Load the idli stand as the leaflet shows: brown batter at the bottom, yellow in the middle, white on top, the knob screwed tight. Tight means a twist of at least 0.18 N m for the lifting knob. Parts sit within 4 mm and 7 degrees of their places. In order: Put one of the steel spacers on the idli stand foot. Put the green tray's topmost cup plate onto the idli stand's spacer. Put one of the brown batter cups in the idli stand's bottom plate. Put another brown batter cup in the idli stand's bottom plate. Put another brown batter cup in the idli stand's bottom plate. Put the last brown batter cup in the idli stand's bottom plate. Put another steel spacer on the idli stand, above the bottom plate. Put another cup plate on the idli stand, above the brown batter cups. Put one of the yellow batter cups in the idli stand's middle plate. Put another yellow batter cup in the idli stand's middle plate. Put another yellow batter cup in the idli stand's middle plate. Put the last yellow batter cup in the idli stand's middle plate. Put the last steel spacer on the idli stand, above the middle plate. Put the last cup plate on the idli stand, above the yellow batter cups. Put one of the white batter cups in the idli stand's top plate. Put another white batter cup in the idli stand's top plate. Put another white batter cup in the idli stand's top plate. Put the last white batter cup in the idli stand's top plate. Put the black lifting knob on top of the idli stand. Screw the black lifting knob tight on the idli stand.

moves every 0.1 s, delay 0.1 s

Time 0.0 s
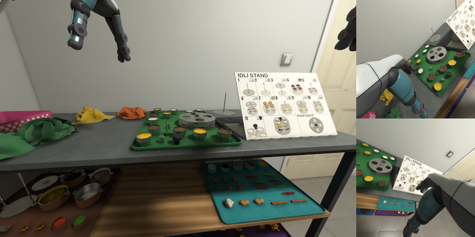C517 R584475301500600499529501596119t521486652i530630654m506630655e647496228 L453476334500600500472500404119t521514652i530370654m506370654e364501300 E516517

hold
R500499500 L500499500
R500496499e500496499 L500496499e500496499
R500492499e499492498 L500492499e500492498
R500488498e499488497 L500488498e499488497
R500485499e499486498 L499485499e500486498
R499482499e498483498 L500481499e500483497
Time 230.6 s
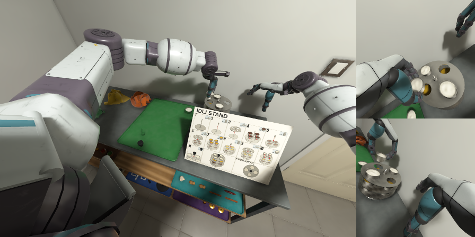C543 R625605405495598520474479594119t521486652i530630654m506630654e619562260 L557602426499600500459499409046t522474653i534408655m509408654e435524374 E542543

L554481494e550491501
L550494495e547497500
L542509496e541503499
L526525497
L512528500
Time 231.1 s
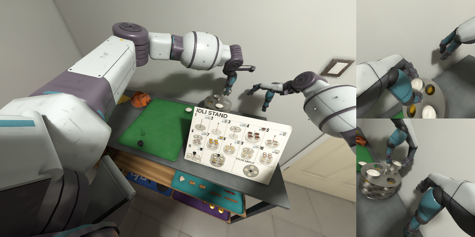C543 R625605405494598520474479594119t521486652i530630654m506630654e619562260 L582597423499600499459499409046t522474653i534408655m509408654e459521375 E542543

L501527501
L498521500
L499510499
hold
L501500500
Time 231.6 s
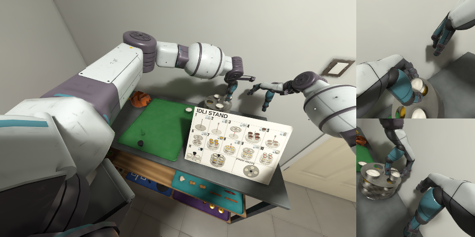C543 R625605405495598520474479594119t521486652i530630654m506630654e619562260 L585608423500600500459500409046t522474653i534408655m509408654e463527374 E542543

hold
hold
hold
hold
hold
L499505499
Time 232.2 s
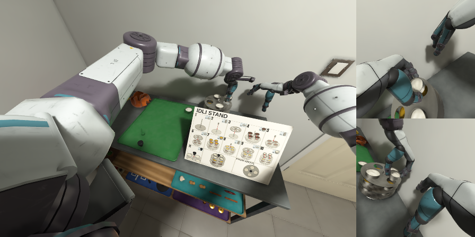C543 R625605405495598520474479594119t521486652i530630654m506630654e619562260 L586608423500600500459500409046t522474653i534408655m509408654e463527375 E542543

L498511499
L498516499e501504500
L499515500
L500513500
L500513500500500501500
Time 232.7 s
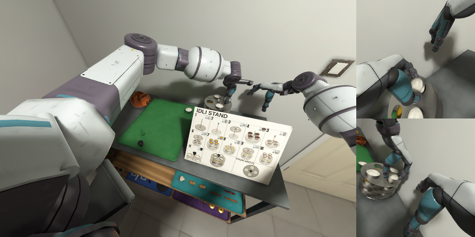C543 R625605405495598520474479594119t521486652i530630654m506630654e619562260 L585612423500600500458500409046t522474653i534408655m509408654e464529375 E542543

L501509500500500503500
L502504500501500504500
L502502500501500505500
L502502500501500504500
hold
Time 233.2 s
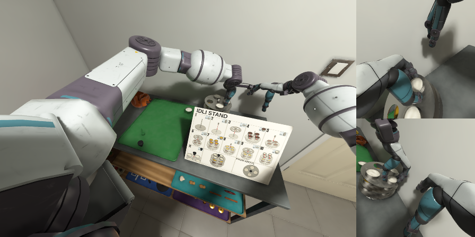C543 R625605405495598520474479594119t521486652i530630654m506630654e619562260 L585617423495600501459498409046t522474653i534408655m509408654e467530374 E542543

hold
hold
Lt501488498i500507499m499506499
Lt500496500i500502500m500502500
Lt500501500i500499500m500499500
hold
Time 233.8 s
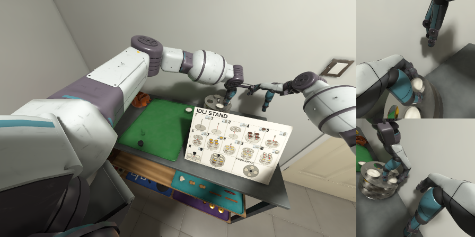C543 R625605405495598520474479594119t521486652i530630654m506630654e619562260 L586617423493600501459498409046t522475653i534408655m509408654e469530374 E542543

Li500499500m500499500
L500501500t500501500i500499500m500499500
Lt500503500i500497500m500497500
Lt500508500i499493500m500492500
Lt500511500i499493500m500490500
Lt500510500i500495500
Lt500507500i500499500m500495500
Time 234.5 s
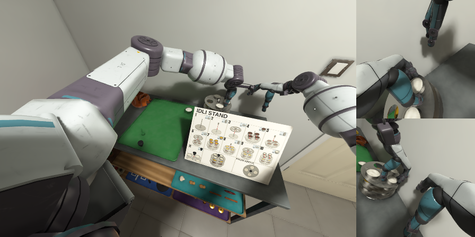C543 R625605405495598520474479594119t521486652i530630654m506630654e619562260 L586618423493600501459498409062t521483653i533400655m509400654e469530374 E542543

Lt500504500
hold
L500499500t500499500
L499495500t500497500i500501500m500500501
L496480500t500490500i500504500m500504500
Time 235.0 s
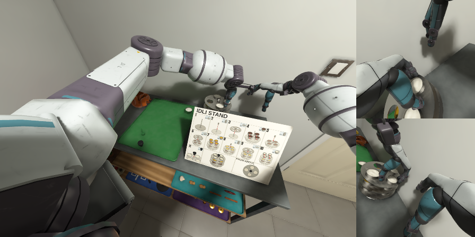C543 R625605405495598520474479594119t521486652i530630654m506630654e619562260 L586617423493600501459498409071t521489653i533399655m509395654e469530374 E542543

L491467501t501485499i500507499m500507499e488483501
L473469503500499499500t500499500i500499500m500501500e471482502
L454484505499497499500m500500501e455488502
L442498507499496499500m500499501
L439506508499495499500
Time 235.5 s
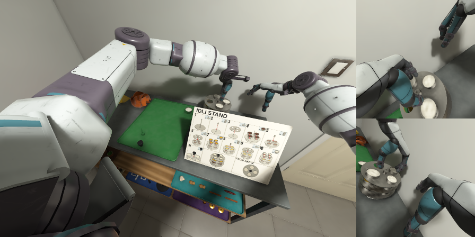C543 R625605405494598520474479594119t521486652i530630654m506630654e618562260 L576607424494600501460499408062t522482653i533401655m509398655e457524375 E542543

L439513507499495499500
L440512507499495498500e445506495
L441510507500495498500e445504492
L440510507500495498500e447505490
L440512507499495499500e449509488
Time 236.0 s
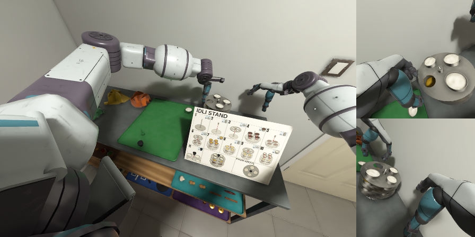C543 R625605405495598520474479594119t521486652i530630654m506630654e619562260 L543611428498600501469500405065t521485653i533399655m509399655e429526373 E542543

L443517507499495499500e453510487
L454528506499496499500e464512489
L467539504e478513493
L483540502500499500500e493512498
L494536501e502510501
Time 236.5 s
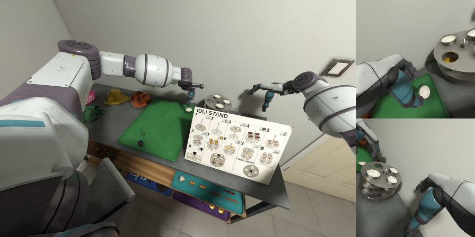C543 R625605405495598520474479594119t521486652i530630654m506630654e619562260 L520624430500600500474500403065t521485653i533399655m509399655e410532368 E542543

L500529500e505509502
L501520500e505506502
L499512500
L499505500
hold
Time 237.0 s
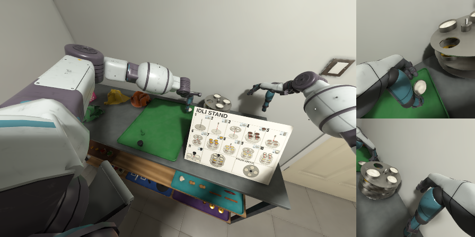C543 R625605405495598520474479594119t521486652i530630654m506630654e619562260 L519635430499600500475500403065t521485653i533399655m509399655e411536369 E542543

hold
hold
L501508501
L502516502
L502519502
L502515501
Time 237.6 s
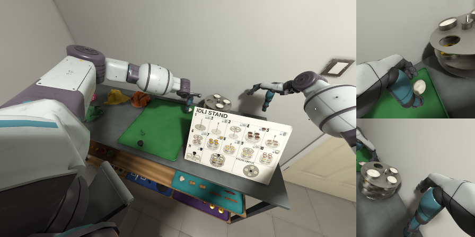C543 R625605405495598520474479594119t521486652i530630654m506630654e619562260 L519638431499600500475500403065t521485653i533399655m509399655e412537369 E542543

L501508501
hold
hold
hold
hold
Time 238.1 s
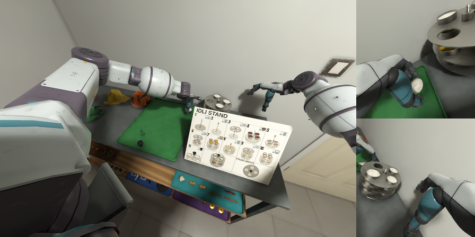C543 R625605405495598520474479594119t521486652i530630654m506630654e619562260 L520642431499600500475500403065t521485653i533399655m509399655e414538369 E542543

Lt500497500i500502500m500502500
Lt500494500i500505500m500506500
Lt500490500i500508500m500509500
Lt500490500i500510500m500511500
Lt500497500i500505500m500506500
Lt500501500i500501500m500501499
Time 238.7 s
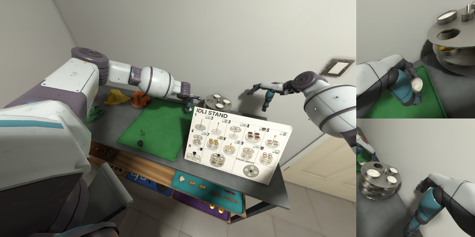C543 R625605405495598520474479594119t521486652i530630654m506630654e619562260 L520642431499600500475500403049t521477653i534407655m509407655e414538369 E542543

Lt501494499i500502499m500502498
Lt501486498i499505499m500505498
L500498500t501482497i499508499m500507498
L501490499t501484497i499508499
L503479499t501483497i499510498m500509498e497491499
L510468498e501487500
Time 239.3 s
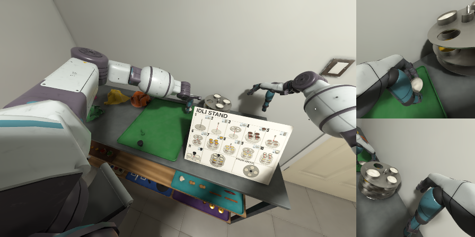C543 R625605405495598520474479594119t521486652i530630654m506630654e619562260 L520640431499600500475500403046t521475653i534408655m509409654e413538369 E542543

L518462497e507486502
L528458496e514485504
L534457495e520485506
L538453495e523483506
L539453495e526482506
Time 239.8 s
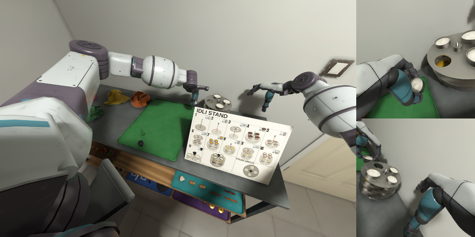C543 R625605405495598520474479594119t521486652i530630654m506630654e619562260 L530622430500600500475500403046t521476653i534409654m509410654e417532371 E542543

L538451495e527480505
L538455494e530482505
L539464495e530484504
L537480495e532490504
L525503497e523498503
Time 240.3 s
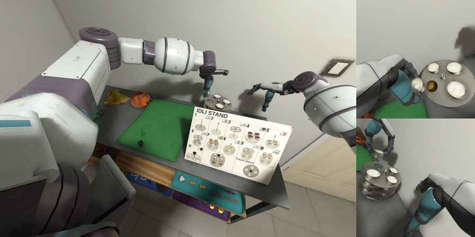C543 R625605405495598520474479594119t521486652i530630654m506630654e619562260 L549600427500600500475500403046t521476653i534409654m509410654e432523373 E542543

L512523499
L502529501
L500521501
L499510500
hold
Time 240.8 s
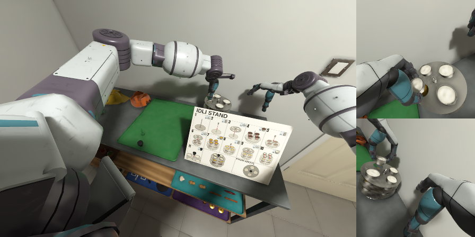C543 R625605405495598520474479594119t521486652i530630654m506630654e619562260 L556607426499600500475500403046t521476653i534409654m509410654e439525374 E542543

L500501499
hold
hold
hold
hold
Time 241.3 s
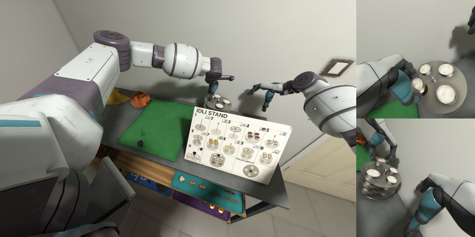C543 R625605405495598520474479594119t521486652i530630654m506630654e619562260 L556608426499600500475500403046t521476653i534409654m509410654e439526375 E542543

hold
L501504498
L501510497
L501515497
L500515499e501502500
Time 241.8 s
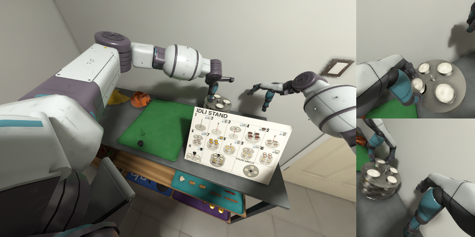C543 R625605405495598520474479594119t521486652i530630654m506630654e619562260 L556611425499600500475500403046t521476653i534409654m509410654e439527375 E542543

L500512501
L500510501
L500506500
hold
hold
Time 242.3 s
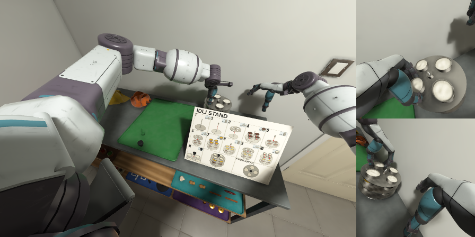C543 R625605405495598520474479594119t521486652i530630654m506630654e619562260 L556616425499600500475500403046t521476653i534409654m509410654e440529375 E542543

Lt502487498i499507499m500506499
L500499500t501496500i500502500m500502500
Lt500501500i500499500m500499500
L500498500
L500498499i500499500
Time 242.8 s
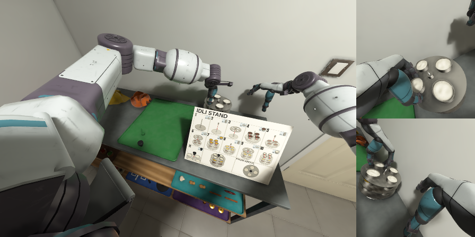C543 R625605405495598520474479594119t521486652i530630654m506630654e619562260 L556616426499600500475500403049t521477653i534407655m509408654e440529375 E542543

L500495499t500501500i500499500m500499500
L498483498t500502500i500497500m500497500
L493470496500501500500t500507500i500493500m500492500
L479470488500505500500t500508500i500493500m500492500e469488495
L465482479500510500500t500505500e451492491
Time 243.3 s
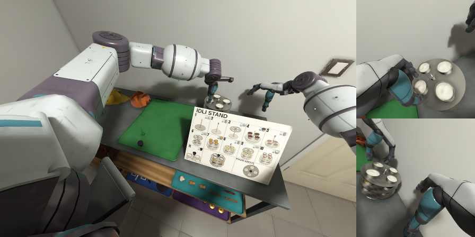C543 R625605405494598520474479594119t521486652i530630654m506630654e619562260 L554608424500600500474500403059t521482653i534402655m509403654e437527374 E542543

L454498473499514500500e441503488
L452506471499517500500e437508484
L451513471499518500500e438512481
L452512471499519500500e438511477
L453513471499519500500e439512474
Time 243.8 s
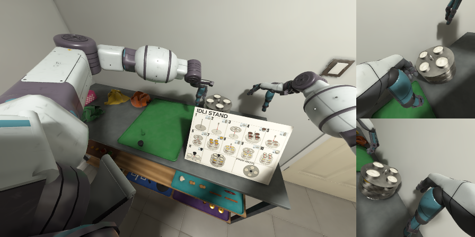C543 R625605405495598520474479594119t521486652i530630654m506630654e619562260 L535607412500600501452501412065t521485653i534399655m509399654e411527368 E542543

L454512472499520500500e444514472
L455513472499520500500e447514470
L455512473499520500500
L456512474499519500500
L457512474499519500500
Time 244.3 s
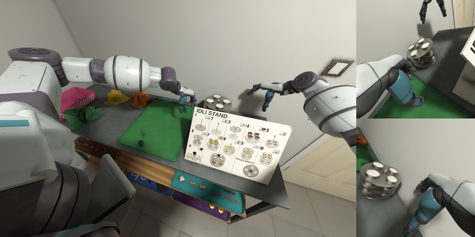C543 R626605405495598520474479594119t521486652i530630654m506630654e619562260 L510613397500600501424501435065t521485653i534399655m509399654e383534354 E542543

L458512474499520500500
L457511474499520500500
L457512474499520500500e465513462
L456511474499519500500e468514462
L457511474498520500500e470514462
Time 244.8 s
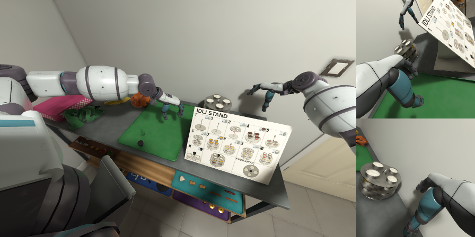C543 R625605405495598520474479594119t521486652i530630654m506630654e619562260 L489618384500600501407500464065t521485653i534399655m509399654e362540336 E542543

L456511473499520500500e472512461
L454512473499520500500e474512462
L453513471499519501500e476511460
L452513471498519501500e478510460
L453513471499518501500e481509461
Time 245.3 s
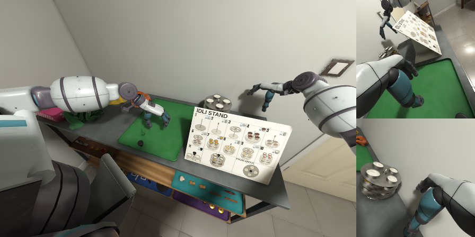C543 R625605405494598520474479594119t521486652i530630654m506630654e619562260 L466624370500600501400500497065t521485653i534399655m509399654e348547316 E542543

L454513473499516501500e483507462
L458513475499514501500e486508465
L465513480498512501500
L473515484499509501500
L483516490499505501500
